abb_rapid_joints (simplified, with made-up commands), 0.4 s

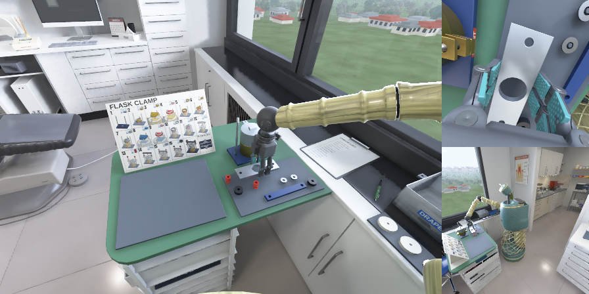R joints 115 46 51 111 -81 -65 -48, 700 -224 59, 1 0 -100, -97 -26 -1, 56. Torso joints 543. Base. Head -5 40. Camera 136 -9 656, 76 -7 -65, -9 -100 0
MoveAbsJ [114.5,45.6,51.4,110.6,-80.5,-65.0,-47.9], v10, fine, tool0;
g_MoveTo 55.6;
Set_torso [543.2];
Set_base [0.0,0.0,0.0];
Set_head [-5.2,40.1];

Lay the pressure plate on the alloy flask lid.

MoveAbsJ [120.4,46.2,54.4,109.3,-74.1,-71.6,-51.0], v300, fine, tool0;
g_MoveTo 45.7;
Set_base [0.1,0.0,0.0];
Set_head [-5.3,40.1];
